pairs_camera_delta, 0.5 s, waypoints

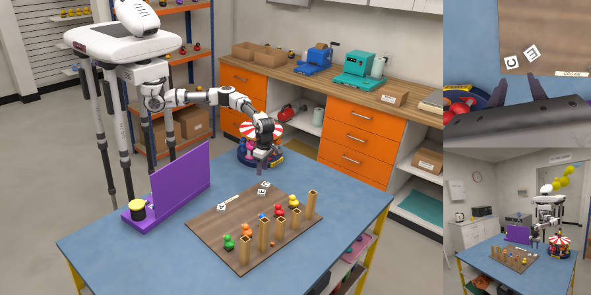R 182 101 1560, -1 86 52, -57 42 -71, 43. Base. Camera 1846, 0 -86 -52

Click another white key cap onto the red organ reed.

position x=+21 y=+65 z=+38 rotation rx=-0.1 ry=+0.3 rz=-0.4 | base forward=+0 left=+0 turn_left=+0.0
